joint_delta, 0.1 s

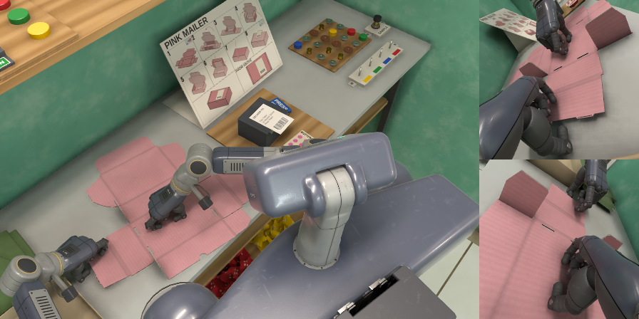R joints 18 59 -81 75 76 -57 -32, 487 56 -4, 1 0 -100, 18 98 0, 18, tips 15 24 104, 17 71 105, 6 44 73, -10 41 65, -21 39 58. L joints 67 50 -72 74 92 -77 -74, 492 269 1, 7 -18 -98, -35 92 -19, 26, tips 16 -19 106, 16 -76 108, 6 -44 75, -10 -40 66, -21 -39 59. Torso joints 549. Base. Camera -184 289 1117, 52 -36 -78, -58 -81 -1

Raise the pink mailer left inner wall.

R501487495486502507483506t502496502i499503502m500500499r500500500l500500500 L489494492525492515530501t500500500i500500500m500501500r500500500l500500500 T499 B500500500
